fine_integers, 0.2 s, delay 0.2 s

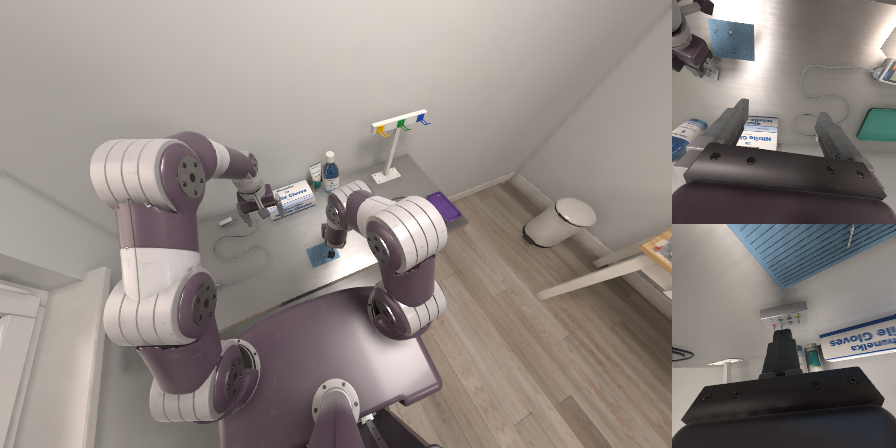R 481 -180 46, 65 -19 -74, 28 96 0, 0. L 463 57 253, 0 0 -100, 0 100 0, 94. Camera 8 -23 858, 50 -18 -85, -33 -94 0
48083,-17957,4603,3382,23792,-1310,14,46270,5707,25286,-2,-31396,-19,9400

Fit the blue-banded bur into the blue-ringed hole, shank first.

48071,-17942,4348,3379,23780,-1306,0,46255,5696,25292,-2,-31406,-15,9400
